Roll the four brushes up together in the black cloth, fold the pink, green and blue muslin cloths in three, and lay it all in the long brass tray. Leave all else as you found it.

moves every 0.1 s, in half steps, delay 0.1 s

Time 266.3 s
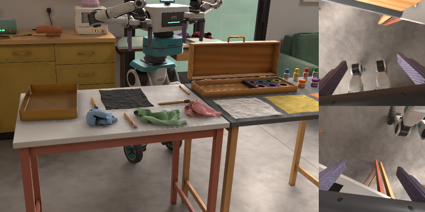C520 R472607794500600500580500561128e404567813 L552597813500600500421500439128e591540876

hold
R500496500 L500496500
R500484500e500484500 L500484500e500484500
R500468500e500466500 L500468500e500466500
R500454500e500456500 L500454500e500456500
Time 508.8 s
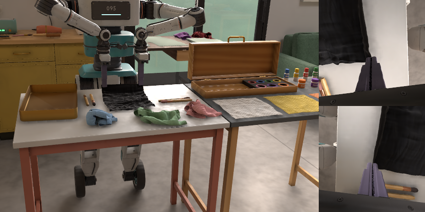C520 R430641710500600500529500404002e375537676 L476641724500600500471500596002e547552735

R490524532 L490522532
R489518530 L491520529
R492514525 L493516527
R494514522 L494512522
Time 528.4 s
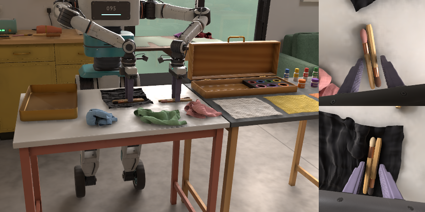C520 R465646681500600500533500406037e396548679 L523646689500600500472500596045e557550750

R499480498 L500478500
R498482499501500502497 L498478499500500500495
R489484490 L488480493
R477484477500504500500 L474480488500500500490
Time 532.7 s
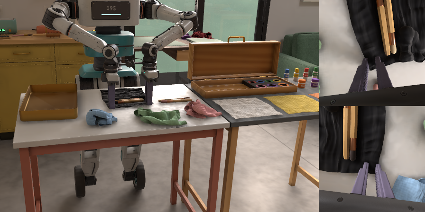C520 R446650659500600500528500404013e380551675 L489650676500600500471500596018e538555727

hold
hold
R498504501500500500496 L501504502500500500496
hold
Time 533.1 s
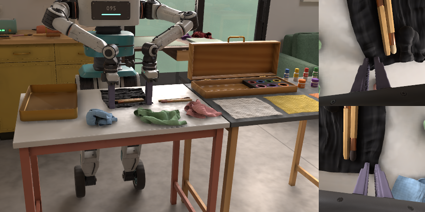C520 R446650659500600500528500404008e380551675 L489650676500600500471500596008e538555727

R498504501
R498504501500500500497 L502504499502500499497
R499504502
R498504501501500502506 L500504500500500500507
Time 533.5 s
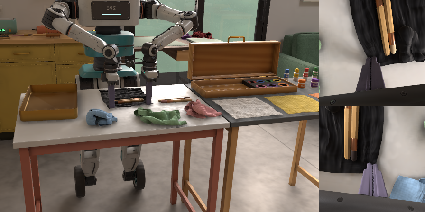C520 R446650660500600499528499404001e380551675 L489650676500600500471500596001e538555726

R498504501
hold
hold
R499504502502500499495
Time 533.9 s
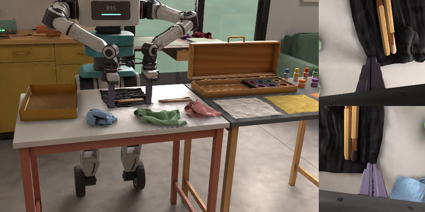C520 R446650660500600500529500404004e380551675 L489650676500600500471500596005e538555727

L501504502500500500495
R498504501500500500500
hold
hold
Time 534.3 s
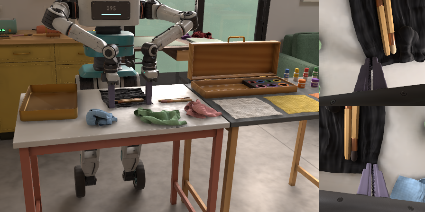C520 R446650660500600500529500404000e380551675 L489650676500600500471500596000e538555727

hold
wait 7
R498498501 L502496501
R498492501500500500525 L503490503502500499525
R496488501 L502488506500500500500
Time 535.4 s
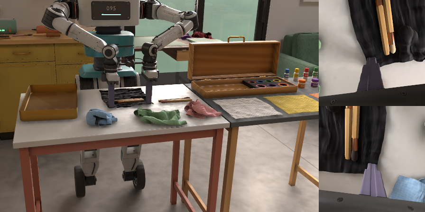C520 R446649660500600500529500404000e379550675 L490649677500600500471500596000e538554727

R495492503 L502492508
hold
R500500500
L498500501
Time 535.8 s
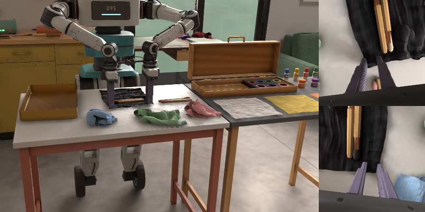C520 R445648660500600500528500404025e378549675 L490648678500600500471500596025e539554728

hold
hold
hold
R503506503 L500508500
R503512505 L498512501
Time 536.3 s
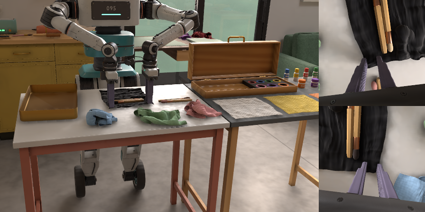C520 R446649661500600500529500404025e379550675 L490649678500600500471500596025e539554728

R501512504 L496512499
R501508502 L498508499
hold
L500504500
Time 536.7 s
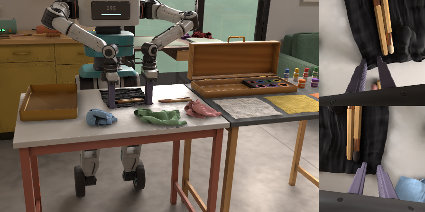C520 R446650661500600500529500404025e379550675 L489650677500600500471500596025e538555727

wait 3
R500504500502500499495 L500504500500500500495
hold
R500504500500500500500
hold
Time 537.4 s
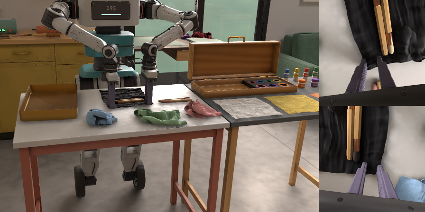C520 R446650661500600500529500404020e379551675 L489650677500600500471500596020e538555727

hold
hold
R500504500500500500496 L500504500500500500496
hold
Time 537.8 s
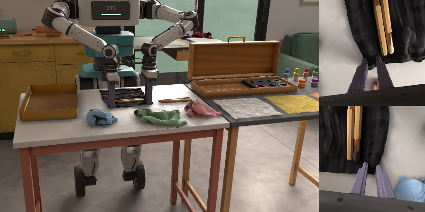C520 R446650661500600500529500404016e379551675 L489650677500600500471500596016e538555727

L502504499
hold
R498504501500500500496 L502504499500500500496
hold
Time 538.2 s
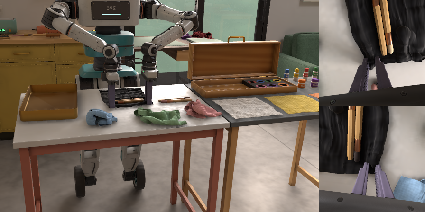C520 R446650661500600499529499404012e379550675 L489650677500600500472500596012e538555727

hold
hold
R500504500502500499497 L501504498500498500497
R500504500502500499505 L501504498500498500505
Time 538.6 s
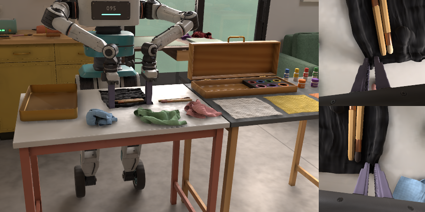C520 R446650661500600500529500404009e379551675 L489650677500600500471500596009e538555727

R498504499500500500509 L502504499500500500490
hold
R498504499501500502497 L500504500502500499505
hold
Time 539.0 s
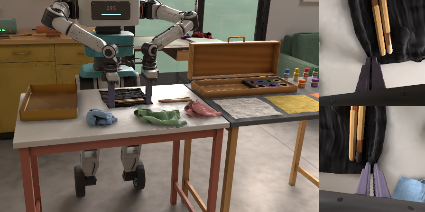C520 R446650661500600500529500404008e379551675 L489650677500600500471500596002e538555727

L502504499
R500504500500502500505
hold
R498506501500500500500
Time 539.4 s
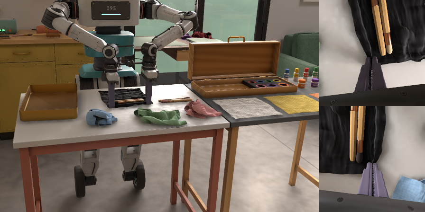C520 R446650661500600500528500404003e379551675 L489650677500600500471500596004e538555727

R498504499500500500495 L500504500500500500495
hold
L502504499
hold
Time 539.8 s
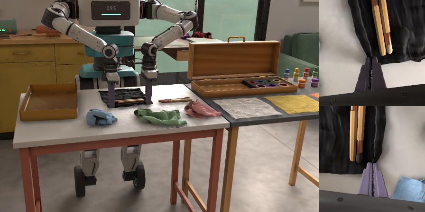C520 R446650661500600500528500404002e379551675 L489650677500600500471500596004e538555727

hold
hold
hold
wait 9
R498498501491500498500 L501498502491500498500
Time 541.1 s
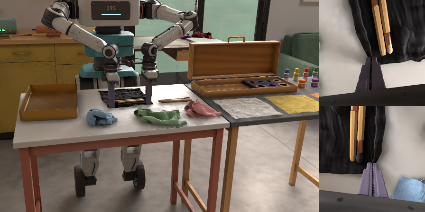C520 R446650661500600500528500404002e379551675 L489650677500600500471500596002e538555727

R499492502482500494500e489470499 L501492504482500494500e510494508
R499488504478500494500e489466499 L499486504478500494500e516482512
R497486505478500494500 L499484504478500494500e513480511
R497486505476500494500 L499486504476500494500
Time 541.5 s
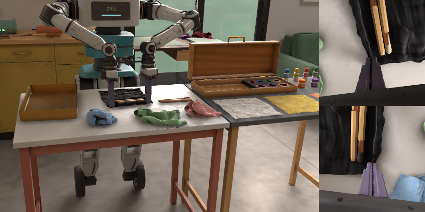C520 R446648662505599484528484405002e377545675 L489647678505599485472516595002e541552730

R498488509476500494500 L498490509475500492500
R497488511475500492500 L499488511475500492500
R495490512475500492500 L496488509475500492500
R495492512473500493500 L496492509475500490500
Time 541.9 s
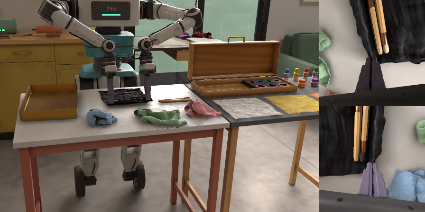C520 R445645664510593466527464410002e376541675 L489645680510593466473535590002e544551732

R497494511473500493500 L497496511475500490500
R497496511475500492500 L497496511475500492500
R497498511478502494500 L497498511476500494500
R497500511478502494500 L497500511476500494500
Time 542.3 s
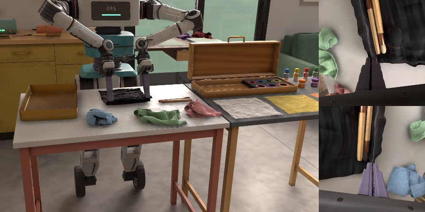C520 R444644667515585449524447419002e378544675 L488644682515585449476553581002e544556733

R497500511476500494500 L497500511477500492500
R497500511476500494500 L496500509477500492500
R497502511478500494500 L497500511477500492500e485528491
R495502512480500493500 L497502511478500494500e483528492
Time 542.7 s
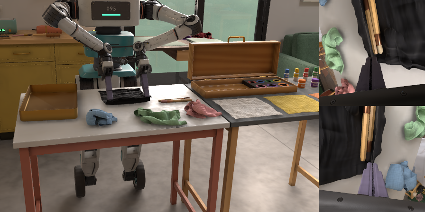C520 R444644669519575436521434428002e383550676 L487644684519575437479566572002e542562732

R495504512480500495500 L497504511480500495500e484532496
R496506509482500494500 L496506509482500494500e488540501
R498504507484500494500 L498504507484500494500e491538505
R499502504489500497500 L499502504
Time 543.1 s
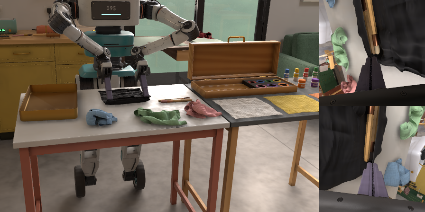C520 R443645671522564426518423439002e388557677 L486645687522564426482577561002e539570732

hold
L500500500500500500500
hold
L500500500
hold
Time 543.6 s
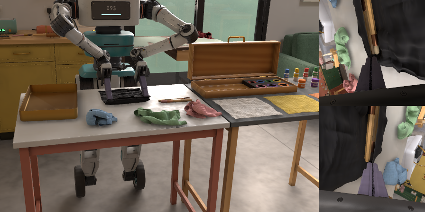C520 R443645672523561424518421441002e389558678 L486645687523562425482579559002e539571732

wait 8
R498502507 L499502504
R497502511 L496502509
R497502511 L497502511
R498502507 L498502507
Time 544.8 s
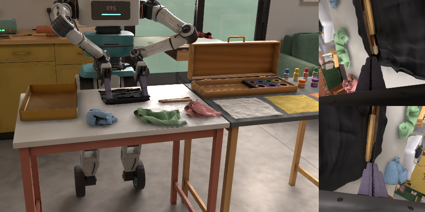C520 R442645674523561424518421441002e389559678 L486645689523562425482579559002e538572732

hold
R501500502 L500500500
hold
R500500500
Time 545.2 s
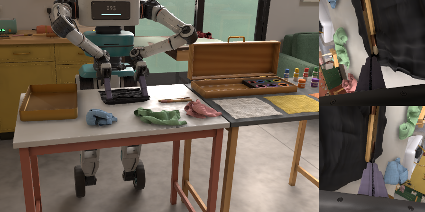C520 R442645674523561424518421441002e390559678 L486645689523562425482579559002e538572732

hold
hold
L500500500500500500510
hold
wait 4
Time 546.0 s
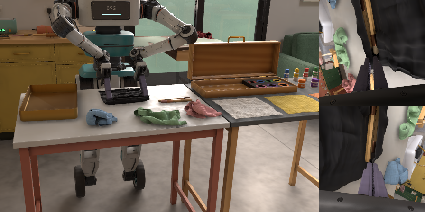C520 R442645674523561424518421441002e390559678 L486645689523562425482579559012e538572732

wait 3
L499500504
L498498507
L497498511e502512508
L495498514e503518512
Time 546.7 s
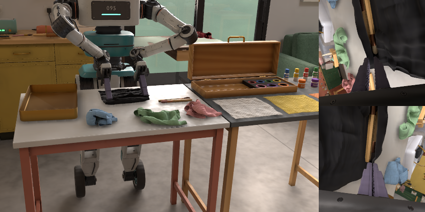C520 R442645674523561424518421441002e390559678 L485645690523562425482579559012e538573733

L496498516e504520514
L498492515505500503504e509504512
L502486516516500504500
L507478517524500506508
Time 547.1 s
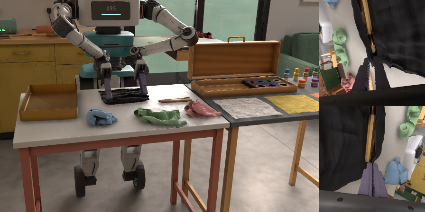C520 R442645674523561424518421441002e389559678 L485643694522566428481575563012e541574735

L509470518527500507500
L508472516520500507500
hold
hold
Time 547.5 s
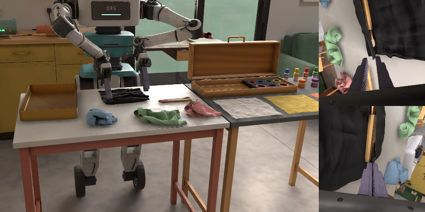C520 R442645674523561424518421441002e389559678 L486638697518577438478564573020e546566738

hold
L500500500
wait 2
R500500500500500500510 L522494498513500503505
L545490496524500506510
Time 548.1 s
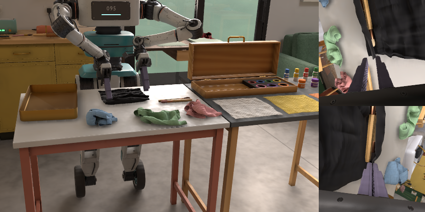C520 R442645674523561424518421441002e389559678 L488638697518579441478561576020e548564740

L550488495527500509500
L548488493527500509505
R499500502 L545490492527500509500
R498500507 L546494494527500509505
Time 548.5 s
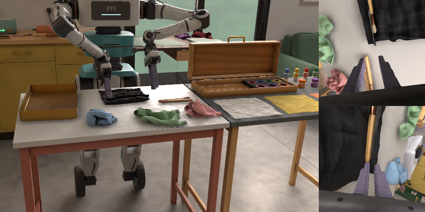C520 R442645674523561424518421441012e390559678 L499635695512590459474543587035e557552751

R497498511 L544496493527500507500e512468522
R495498514 L544498493527500507500e507474511
R496498516 L543502491522500506500e505484509
R494496516502500501504 L545504490518500506500
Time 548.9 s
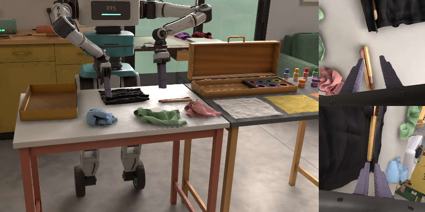C520 R441645677523561424518421441012e390560678 L509635693507597477472524593040e559547755

R492488517511500503500 L546508488516500506500
R488478516520500507508 L546510486516500504503
R483470513525500508500 L544512486516500504500
R480468511527500507500 L539514490516502504504
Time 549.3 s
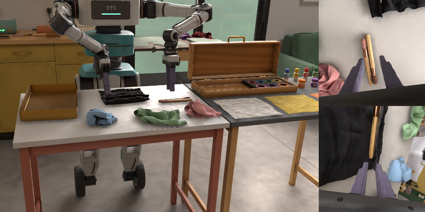C520 R438640681519573435521432430020e385553676 L520637690502600491472509596044e559547755

R479470508525500508500 L529516492516502504500
R481472505523500508500e453444496 L519516493516500504500
R478474504522500506500e455448502 L509518495509500502500e493506481
R476476502522500506503 L502520499e495502489
